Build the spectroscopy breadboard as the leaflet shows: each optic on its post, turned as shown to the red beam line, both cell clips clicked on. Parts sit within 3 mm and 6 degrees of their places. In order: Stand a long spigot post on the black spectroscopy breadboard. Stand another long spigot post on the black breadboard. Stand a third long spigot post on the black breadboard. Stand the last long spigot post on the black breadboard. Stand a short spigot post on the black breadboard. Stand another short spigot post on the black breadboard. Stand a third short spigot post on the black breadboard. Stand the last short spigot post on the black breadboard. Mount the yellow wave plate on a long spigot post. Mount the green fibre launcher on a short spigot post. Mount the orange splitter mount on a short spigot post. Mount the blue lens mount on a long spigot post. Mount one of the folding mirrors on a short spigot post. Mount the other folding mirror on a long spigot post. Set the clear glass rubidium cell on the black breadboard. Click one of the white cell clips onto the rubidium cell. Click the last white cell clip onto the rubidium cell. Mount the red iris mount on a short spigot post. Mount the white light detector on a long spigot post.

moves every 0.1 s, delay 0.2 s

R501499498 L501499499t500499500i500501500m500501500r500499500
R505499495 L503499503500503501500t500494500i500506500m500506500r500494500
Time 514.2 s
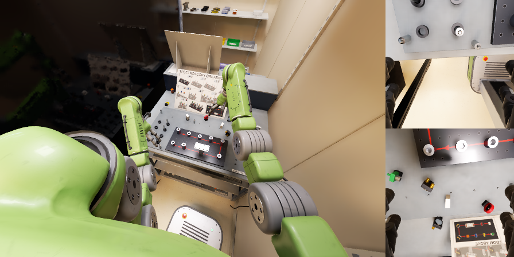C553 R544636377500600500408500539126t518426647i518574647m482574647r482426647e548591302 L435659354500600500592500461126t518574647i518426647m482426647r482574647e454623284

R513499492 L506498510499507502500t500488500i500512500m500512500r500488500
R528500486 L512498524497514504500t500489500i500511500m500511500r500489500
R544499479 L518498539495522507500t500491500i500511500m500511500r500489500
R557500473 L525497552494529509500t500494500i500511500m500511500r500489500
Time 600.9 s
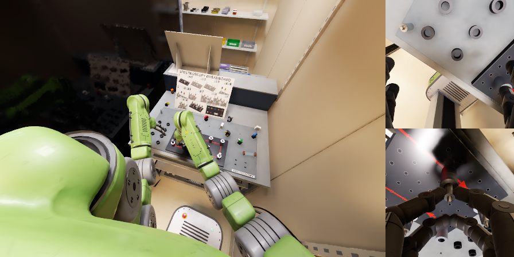C553 R486669355490598519411500454007t518489646i518512647m482506644r482494644e526621275 L440663362500600500595500531126t518574647i518426647m482426647r482574647e455616288

hold
hold
hold
Rt500505498i500492497m500496498r500504498 L495499500500494500500t500494500i500505500m500506500r500495500
Rt500501500i500499500m500499500r500501500 L488499501500486500500t500488500i500511500m500511500r500489500
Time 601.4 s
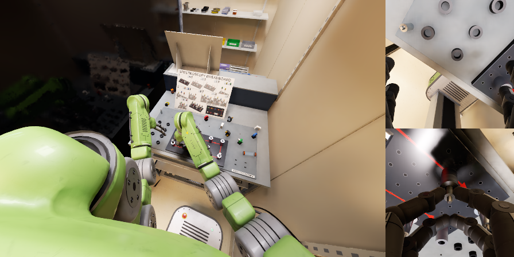C553 R486670355490598519411500454007t518489646i518512647m482506644r482494644e526621275 L440663362500600500595500531126t518574647i518426647m482426647r482574647e455616288

Rt500499500i500501500m500501500r500499500 L476499504500473500500t500488500i500511500m500511500r500489500
R500499499t500499500i500502500m500502500r500498500 L467500507501463500500t500491499i500510499m500510499r500490499
Rt500498500i500502500m500502500r500498500 L466507507500462501500t500494499i500510499m500510499r500490499
R500497499t500497500i500502500m500503500r500497500 L471514506500469501500t500495500i500511500m500511500r500489500
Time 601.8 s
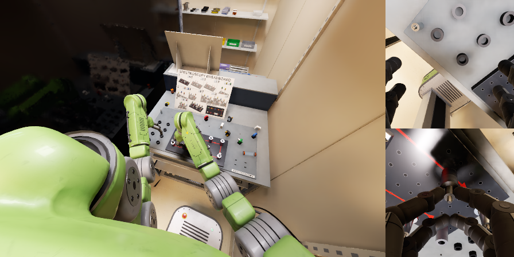C553 R486670355490598519411500454010t518487647i518513647m482507645r482493644e526621275 L432663364500600500583500556108t518562647i518438647m482438647r482562647e452617292

R501488499t500492500i500508500m500510501r500490501 L482518503501480501500t500495500i500512500m500512500r500488500
R503478498m500511502r500489502 L492518501501490501500t500493500i500512500m500512500r500488500
R509471497500501500500m500510502r500490502 L498511499t500492500i500512500m500512500r500488500
R518471495499501499500 L501503498t500491500i500512500m500512500r500488500
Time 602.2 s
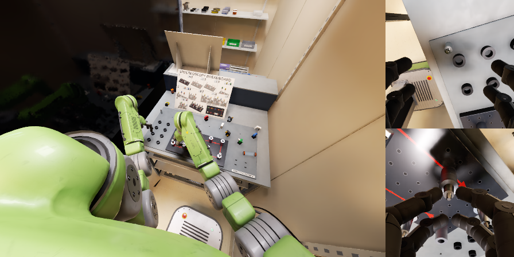C553 R486667355490598519411500454021t518481647i518518647m482513645r482487645e526620275 L422670366500600500555500583088t518555646i518451647m482451647r482549647e449621295

R534481492497500499500 L501499498t500491500i500512500m500512500r500488500
R548491490496500498500m500502500r500498500 Lt500491500i500512500m500512500r500488500
R559499488496500498500 Lt500492500i500512500m500512500r500488500
R564500488496500498500 Lt500489500i500511500m500511500r500489500
